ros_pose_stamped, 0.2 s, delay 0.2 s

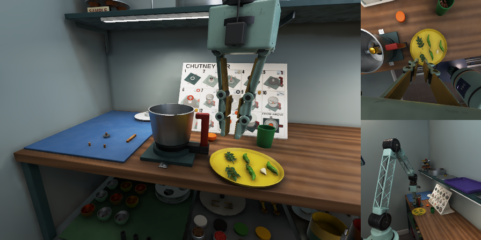R 546 -208 126, 1 1 -100, -100 -8 -1, 19. Camera 416 180 266, 55 -78 -30, -81 -58 1
pose: {position: {x: 0.5457, y: -0.2081, z: 0.1263}, orientation: {x: -0.736, y: 0.677, z: 0.000, w: 0.004}}
gripper: {position: 0.0186}

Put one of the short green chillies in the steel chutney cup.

pose: {position: {x: 0.5157, y: -0.2233, z: 0.0984}, orientation: {x: -0.828, y: 0.561, z: -0.002, w: 0.002}}
